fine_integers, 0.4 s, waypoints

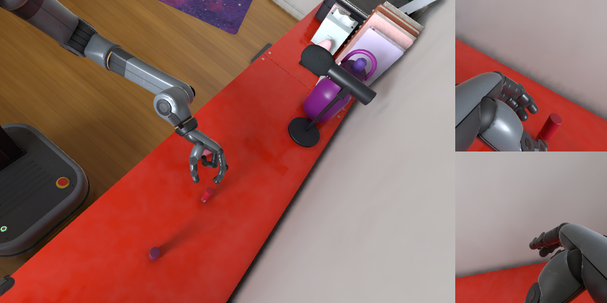R 577 -99 937, 24 72 -65, 95 -32 -1, 96, tips 17 -13 122, 29 106 124, 6 107 125, -18 107 121. L 607 323 727, 56 -62 -55, -75 -67 -1, 38, tips 17 -19 124, 26 -74 125, 6 -74 125, -13 -40 66. Camera 673 22 1411, -9 51 -86, 77 58 26
57695,-9881,93731,-20144,-14367,-9198,9600,1682,-1267,12194,2905,10594,12350,560,10698,12462,-1797,10677,12109,60696,32292,72714,22509,-10156,12241,3845,1669,-1904,12373,2597,-7380,12482,560,-7417,12468,-1312,-4028,6634

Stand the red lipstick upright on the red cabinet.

57657,-9872,93755,-20137,-14370,-9197,9600,1682,-1267,12195,2905,10594,12350,560,10697,12462,-1797,10676,12109,62594,30123,70650,22577,-10068,12275,3807,1661,-1935,12402,2564,-7402,12484,560,-7412,12480,-1311,-4035,6599
